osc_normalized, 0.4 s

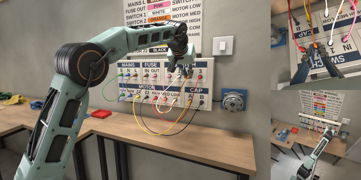R 721 -157 282, 76 1 -65, -1 100 0, 11. Base. Camera -86 -352 412, 83 50 -23, 50 -86 -6

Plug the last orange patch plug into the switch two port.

[0.107, 0.002, 0.000, 0.003, -0.032, 0.002, 0.99, -0.002, 0.000, 0.000]
